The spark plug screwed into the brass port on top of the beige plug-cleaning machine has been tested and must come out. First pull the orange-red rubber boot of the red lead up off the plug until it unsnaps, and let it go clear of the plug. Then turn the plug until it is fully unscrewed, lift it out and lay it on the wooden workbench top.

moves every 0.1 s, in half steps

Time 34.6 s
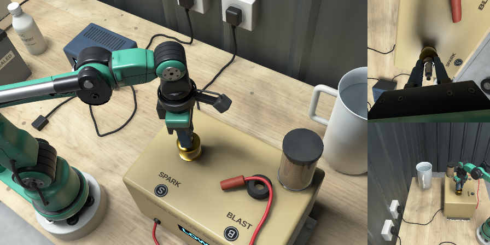C555 R484638339500600500490500401021

R500480500
R501462504500500498500
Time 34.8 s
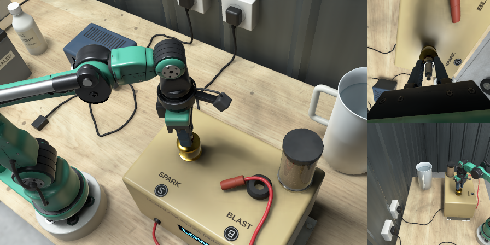C555 R484636339500600500490500401021

R509454520500500492500
R518456541500498484500
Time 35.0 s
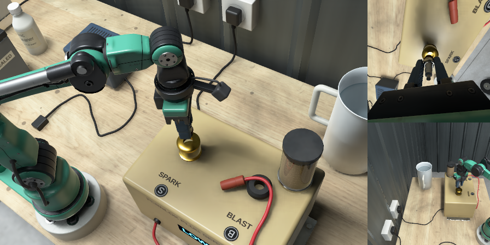C555 R485631341503600500490500401021

R528480565498498474500
R537504584498498466500
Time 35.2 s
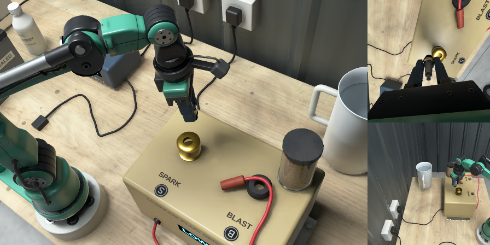C555 R488629347512599499491500400021

R541514589499498461500
R541516591499496461500
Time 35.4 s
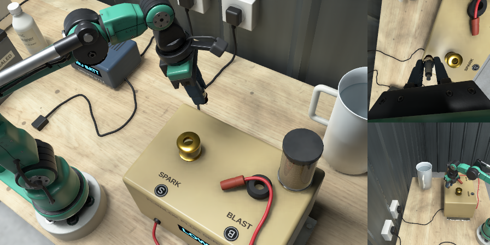C555 R492630357526596499492501400021

R539516591499496461500
R539514591499496461500
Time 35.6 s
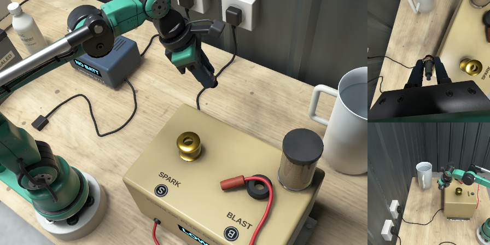C555 R497632367540592498494501400021

R539514591499498463500
R539516591499498463500
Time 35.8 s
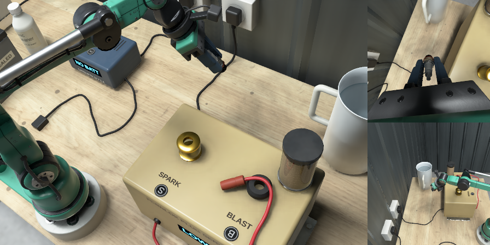C555 R501633377553585498495501400021

R540524587497496462500
R539536583497496462500
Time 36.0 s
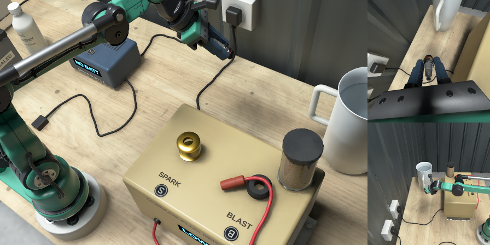C555 R505636387564577498496501400021

R539556575499498463500
R538572561500498467500
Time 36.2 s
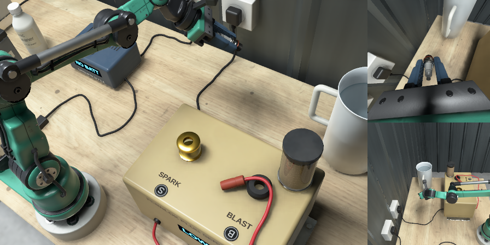C555 R510642395575567498497501400021

R531586542500498473500
R525598527499498478500
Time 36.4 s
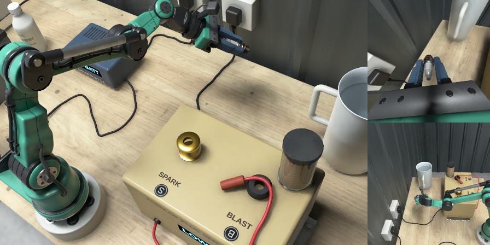C555 R513651400581558499498501400021

R522600513500500484500
R519602503499500486500
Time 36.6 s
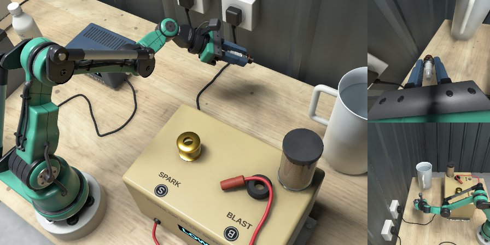C555 R516662402585552499498501400021

R516604498499500488500
R516600498500500490500
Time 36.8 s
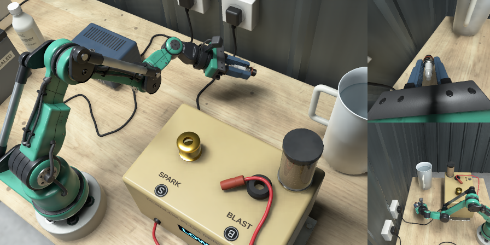C555 R518674402588548499498500400021

R512580499500500492500
R508560500500500494500
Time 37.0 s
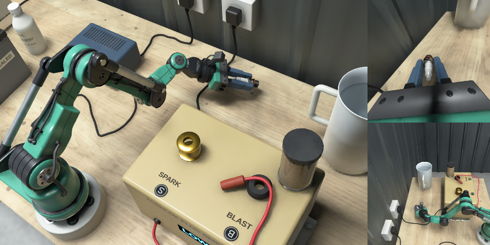C555 R519683402590545499498500400021

R504540501
R502526500
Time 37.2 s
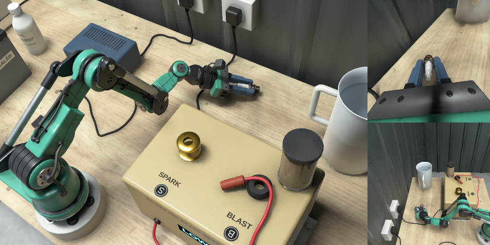C555 R520687402590543499498501400021

R500514500
R500506500500500500517
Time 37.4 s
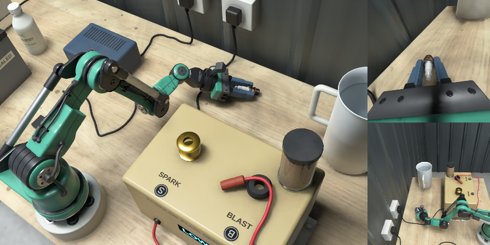C555 R520689402590543499498501400021

hold
hold
